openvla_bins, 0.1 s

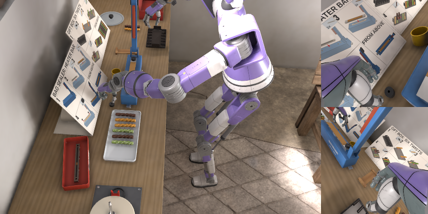R -48 -498 1965, -4 68 73, -92 26 -28, 34, tips 16 22 124, 24 71 125, 6 71 125, -10 40 66. L -266 -42 1670, -4 68 73, 89 36 -29, 40, tips 15 -19 124, 24 -74 125, 6 -75 125, -10 -40 66. Base. Camera 2032, 4 -68 -74

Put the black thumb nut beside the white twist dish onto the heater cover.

128 128 128 128 128 128 90 128 128 128 128 128 128 128 128 128 128 128 128 130 129 136 128 128 128 106 128 128 128 128 128 128 128 128 128 128 128 128 128 128 128
